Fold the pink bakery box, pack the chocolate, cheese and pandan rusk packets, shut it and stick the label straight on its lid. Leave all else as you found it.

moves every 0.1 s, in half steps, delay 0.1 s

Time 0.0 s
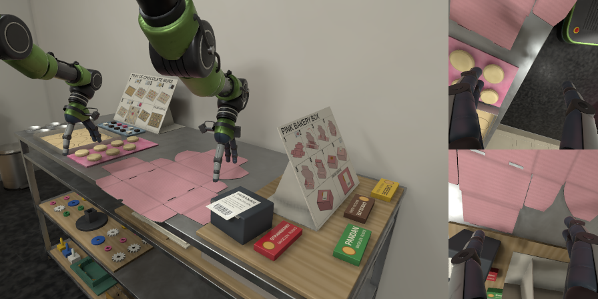C520 R503591453500600500532500595126t500425646i512574647m488574647e483504393 L375591496500600500468500405126t500575645i512426647m488426647e367501434

R500498496 L500496496
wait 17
R498498499502504501500t500501500i500499500m500499500 L502498496501496498500t500499500i500501500m500501500
R494506508505528503500t500509500i500491500m500491500 L521500500504472493500t500491500i500509500m500509500
R490514519511556506500t500512500i500488500m500488500 L540502501507444488500t500488500i500512500m500512500
R487510525512578511500t500511500i500489500m500489500 L557498503505422482500t500489500i500511500m500511500
R484500525513588514500t500510499i500490499m500490499 L564492503501414480500t500489500i500511500m500511500
R481484522511590517500t500511500i500489500m500489500 L566482499497410480500t500489500i500511500m500511500
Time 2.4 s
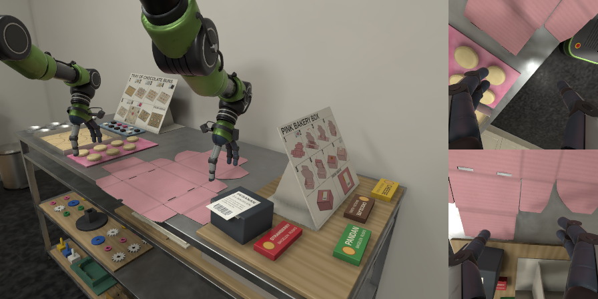C520 R502593456498600504553497585108t500436646i512562647m488562647e485503393 L380591497505600503492503400109t500564646i512438647m488438647e367502433

R479474518508590518500t500511500i500489500m500489500 L566474495494410481500t500489500i500511500m500511500
R479466514507590520500t500512500i500488500m500488500 L565468489492408482500t500489500i500511500m500511500
R476462510506590519500t500511497i500489496m500489496 L565466485490408481500t500489497i500511496m500511496
R478464504504590518500t500511492i500489491m500489491 L569466478490408481500t500489493i500511492m500511492
R477466501504590518500t500513485i500487484m500487484 L572468468491410484500t500488487i500513486m500513486
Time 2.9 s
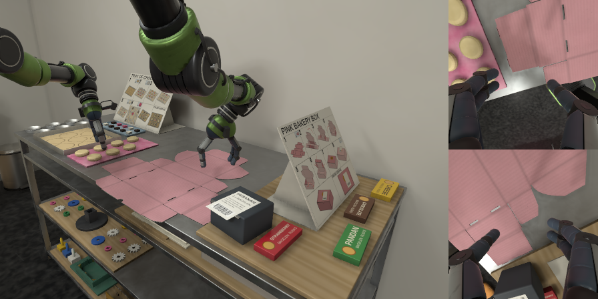C520 R498588461492599513593502536074t500453645i512545646m488545646e484512382 L394587497514599506553498415076t500547645i512454646m488454646e365510425

R478470495502590517500t500512487i500489488m500489488 L577476457492410485500t500488486i500512487m500512487
R481474492503586515500t500511492i500489493m500489493 L577482450496414486500t500489491i500511492m500511492
R486482492502562510500t500511497i500490498m500490498 L556490460498436490500t500489496i500510497m500510497
R492490494502534505500t500509499i500489499m500489499 L531494476t500490498i500510499m500510499
R496496498501514503500i500494499m500494499 L510496490t500494499i500506499m500506499
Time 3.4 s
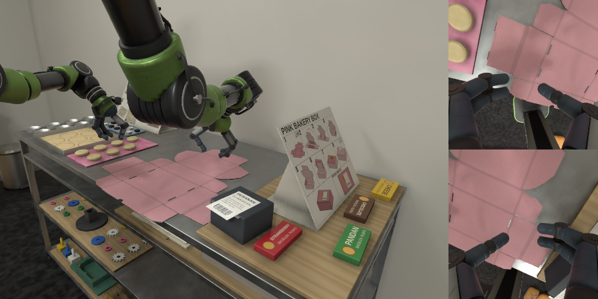C520 R494583461492598520596513476038t500472630i512527631m488527631e479522367 L408583490518598511591488461039t500529630i512473631m488473631e365522406

Rt500506500i500495500m500495500 Lt500494500i500505500m500505500
Rt500505498i500497499m500497499 Lt500498499i500501499m500501499
Rt500503500i500498500m500498500 Lt500493497i500505498m500505498
Rt500505498i500496499m500496499 L499498497t500497498i500502499m500502499 B501503497
Rt500500501i500499500m500499500 Lt500493497i500505498m500505498 B505511488
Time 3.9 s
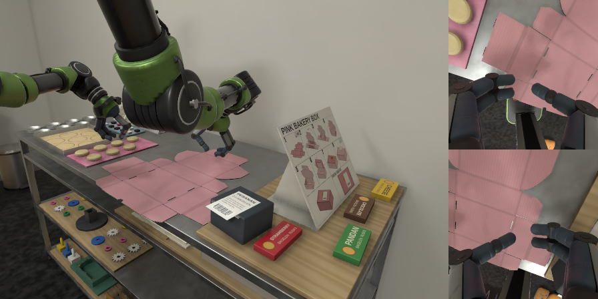C520 R493583461492598520595514471021t500481629i512519630m488519630e478523366 L410582489518598512593487466023t500520629i512480630m488480630e365523403

Lt500500501i500500501m500500501 B511523475
Rt500498501 Lt500496499i500503499m500503499 B517535463
Lt500504503i500499502m500499502 B522544453
Lt500503502i500499501m500499501 B526551445
L497500501498500499500 B528556440
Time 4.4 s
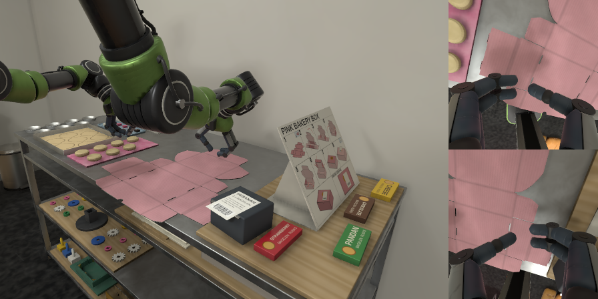C520 R496582461494598521591514461019t500481630i512517630m488517630e471523369 L416582497519598511589487457015t500515627i512484629m488484629e362523418

B529557438
B529555439
B527552443
L502498496 B523546450
B518537460
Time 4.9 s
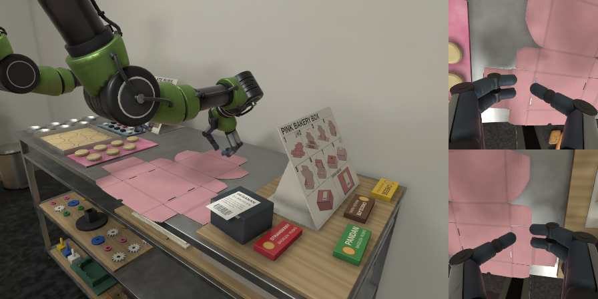C520 R501582463499598522580514442020t500481630i512517630m488517630e457523377 L431582516521598505578486438019t500519629i512482630m488483630e361523449

B512526471
B506514484
hold
hold
hold
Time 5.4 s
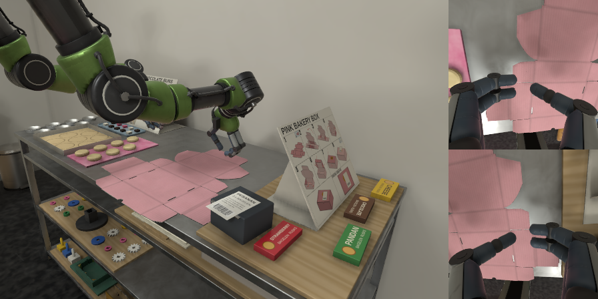C520 R504582463501598522575514435020t500481630i512518630m488517630e451523381 L438583522522598503572486431019t500519629i512482630m488482630e363523461

hold
hold
hold
hold
hold
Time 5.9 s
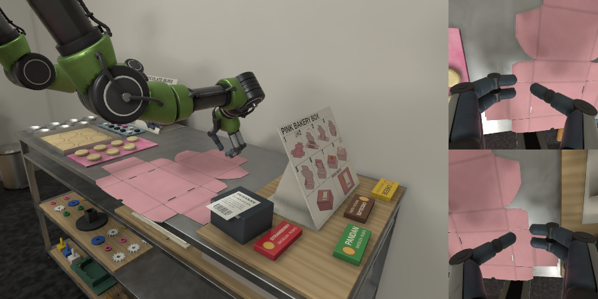C520 R504583462501598522575514435020t500481630i512518630m488517630e451523381 L439583521522598503572486432019t500519629i512482630m488482630e363523462

hold
hold
hold
hold
hold
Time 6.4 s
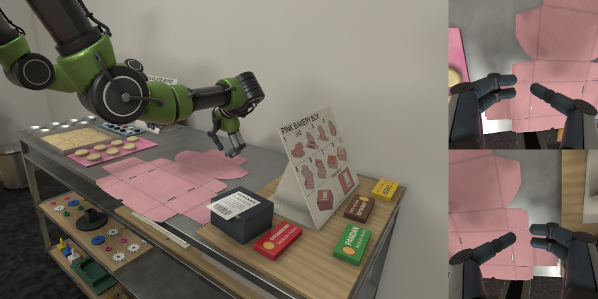C520 R504582462501598522575514435020t500481630i512518630m488517630e451523381 L439582521522598503572486432019t500519629i512482630m488482630e363523462

R498502499 L498502499
R499516497e504516502 L499516497e503516504
R499534497e504534502 L499534497e503534504
R499552497e503550504 L499552497e503550504
R498562499e503554504 L498562499e503554504
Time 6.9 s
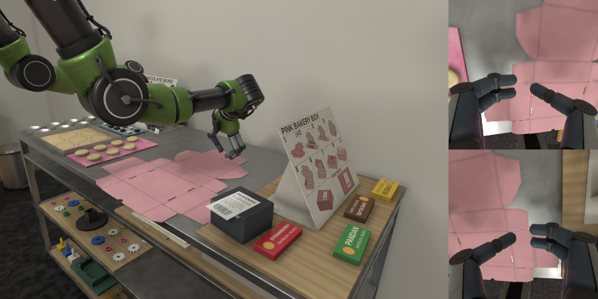C520 R504585462501598522575514435020t500481630i512518630m488517630e451525381 L439585521522598503572486432019t500519629i512482630m488482630e363525462

R498564499e503554504 L498564499e503554504
R498558499e503554504 L498558499e503554504
R498542499e502554501 L498542499e501554503
hold
hold
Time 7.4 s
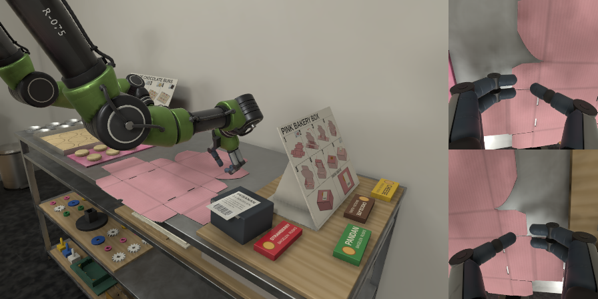C520 R504597462501598522575514435020t500481630i512518630m488517630e451537381 L439597521522598503572486432019t500519629i512482630m488482630e363537462

hold
hold
R497530505500498500500 L493530501500498500500
R495560513500496500500 L488560505500496500500
R495576518500494500500 L487578507
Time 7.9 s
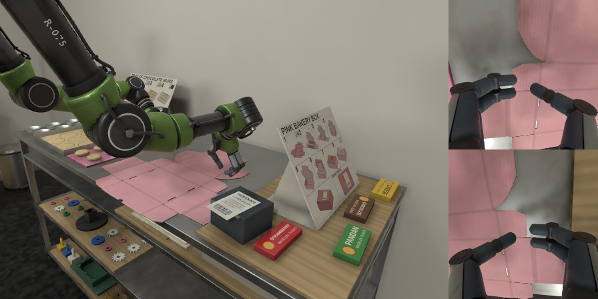C520 R504599462501598522575514435020t500481630i512518630m488517630e451539382 L439599521522598503572486432019t500519629i512482630m488482630e363539462

R495572518 L489572508500496500500
R496556512 L494556503
R495540504 L496540500
R498522499 L497522496
hold
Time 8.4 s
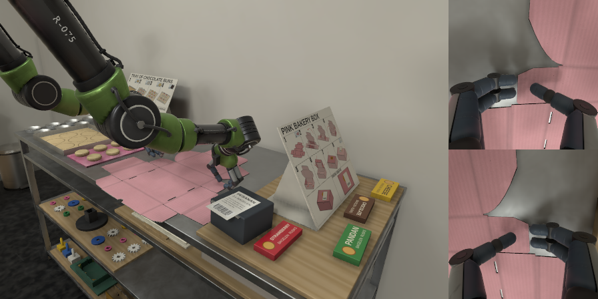C520 R503613466500598522576514437020t500481630i512518630m488518630e455536386 L437613523522598503573486433019t500519629i512482630m488482630e364538464

hold
R498500499
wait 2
L498498499
hold
R497496496 L496496498
hold
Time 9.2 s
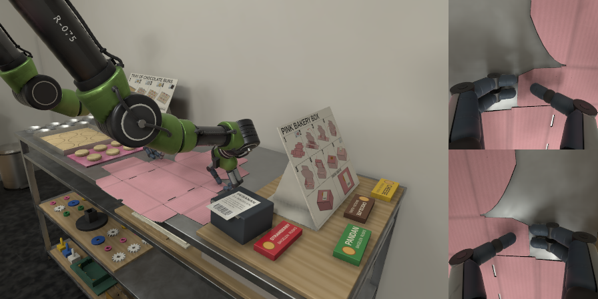C520 R503614466500598522576514437020t500481630i512518630m488518630e455536386 L437614523522598504573486433019t500519629i512482630m488482630e364538464

hold
hold
hold
R500500500 L500500500
R500502500501498498500 L502502501
L502502501501498498500
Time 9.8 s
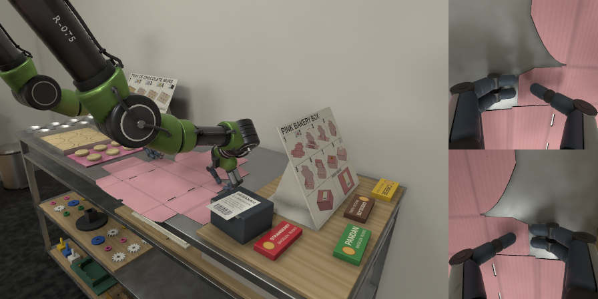C520 R503614465500598522576514437020t500481630i512518630m488518630e455536386 L437614523522598504573486433019t500519629i512482630m488482630e363538464

hold
hold
R498498499
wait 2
R498500499 L499500497502502501500
R498502499499502502500 L499502497
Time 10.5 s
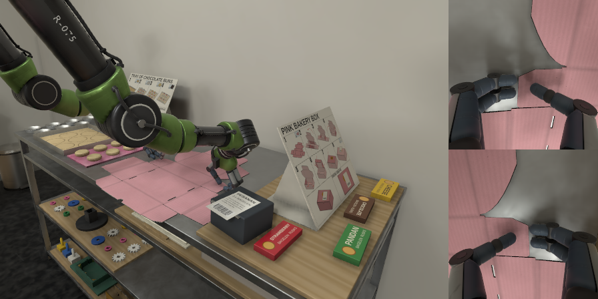C520 R503614466501597522577513438020t500481630i512518630m488518630e455536386 L437614523522597504574486434019t500519629i512482630m488482630e364538464

hold
hold
hold
R501500498501500498500 L498502499497500501500
hold
R501502498 L496502500
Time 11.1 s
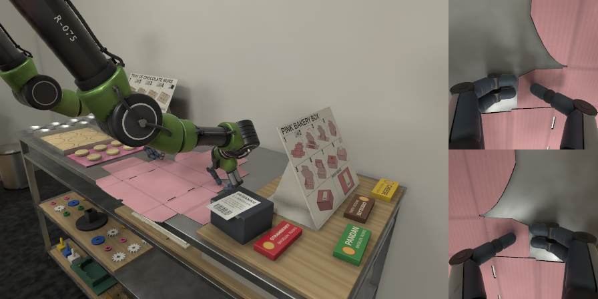C520 R503615466500598522576514437020t500481630i512518630m488518630e456536387 L437615523522598504573487433019t500519629i512482630m488482630e364538464

hold
Rm500501501 Lm500499501
L499500497
Rm500502502
Lm500498501
R496500500 L500500496m500498502
R492500502m500503502 L504500493
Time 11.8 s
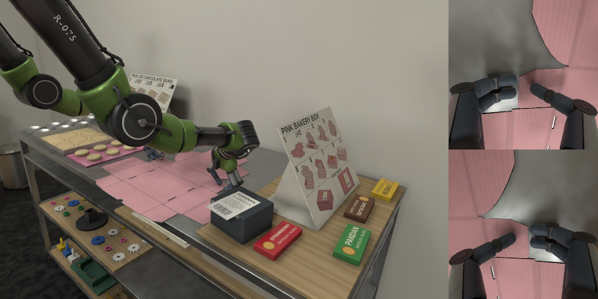C520 R503615466501598522577513437019t500481630i512518630m488517630e456536387 L437615523521598503573486433019t500519629i512482630m488483630e364538465

R489500503m500503502 L506500489m500498502
R486500504m500502502 L508500486
R486500504 L505500487
hold
R491496500 L501496494m500499501
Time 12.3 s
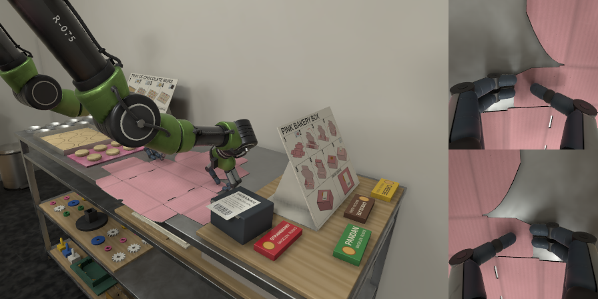C520 R502615467501598522577513437021t500481630i512518630m488520631e455536387 L438615521521598504573487433020t500519629i512482630m488481631e364538464

R494486499m500499501 L500486496
R491474500m500498500 L503472495
R491458504 L506458492m500502500
R486450509m500496499 L511448488m500503499
R482446513m500495498 L516446483
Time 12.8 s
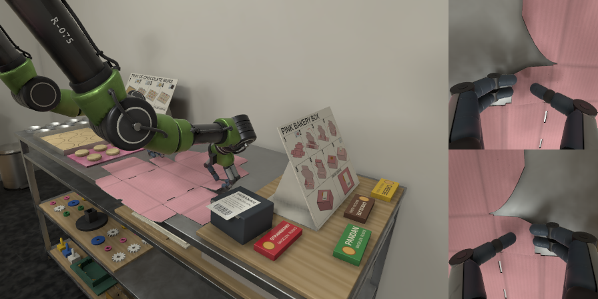C520 R501610467501598522577513437022t500481630i512518630m488522633e453537385 L439610520521598504573486433021t500519629i512482630m488478633e364539462

R474448518m500494497 L522448480m500505497
R470452522 L528454474m500507497
R464460528m500492496 L532460470m500508496
R458468532m500492497 L538468464m500508497
R453476536 L542476459m500508497
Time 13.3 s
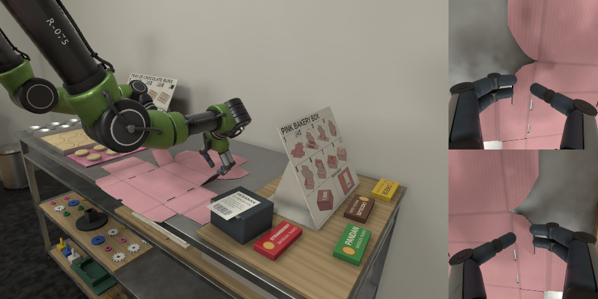C520 R496600471501598522577513437021t500481630i512518630m488520630e450538385 L443600516521598504573487433021t500519629i512482630m488479630e364540460

R450484539m500494499 L546484457m500506499
R456490531 L539490462m500504501
R471496521502500501500m500499502 Lm500501502
Rm500501502 L509498487m500499503
Rm500502503 Lm500498503
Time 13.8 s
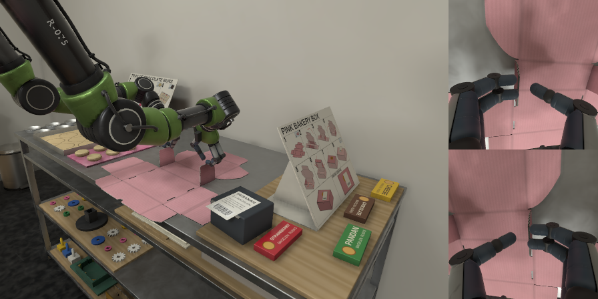C520 R488597478501598522577513437017t500481630i512518630m488513628e447539387 L451597510521598503573487433017t500519629i512482630m488487628e366540457

Rm500504503 Lm500497503
Rm500504503 Lm500496503
Rm500505503 Lm500495503
Rm500506503 Lm500495503
Lm500494503
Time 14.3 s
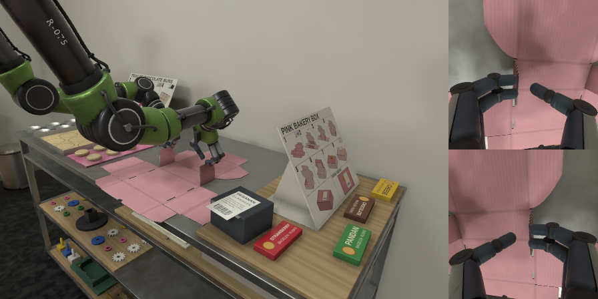C520 R488597478501597522577514437018t500481630i512518630m488515629e447539387 L451597510521598503573486433018t500519629i512482630m488485629e366540457

Rm500506504 Lm500494503
Rm500506504 Lm500494503
hold
R503500495 L495500497m500495503
R515490485m500505504 L476486494
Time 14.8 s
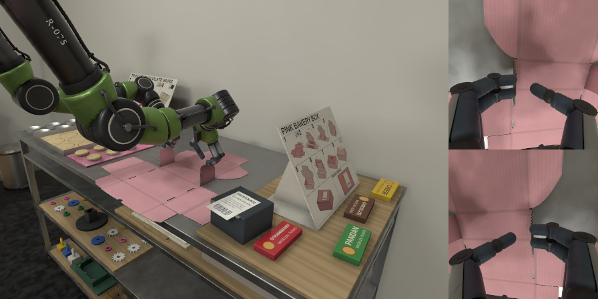C520 R488597478501597522577514437019t500481630i512518630m488517630e447539387 L451597510521598503573486433019t500519629i512482630m488482630e366540457

R531484471m500505504 L454478484m500495503
R550496454 L427482470m500497502
R559516445m500499499 L411496459m500502499
R552548450m500497498 L410526456m500504498
R537562465m500496497 L421558462
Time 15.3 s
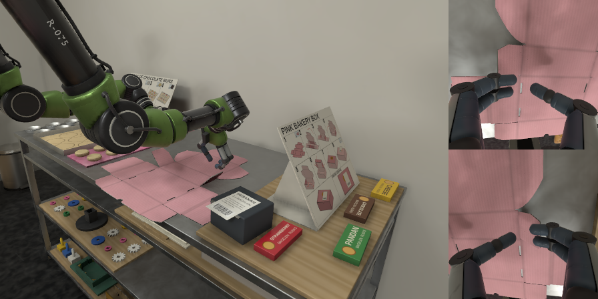C520 R496597471501597523577514437021t500481630i512518630m488521633e449539385 L439595505522598503573486434021t500519629i512482630m488479632e359544451

R521550482 L442588478
L460600490
L478588495
R494502503500500500500 L488562498
R478502515504498505500 L495534497
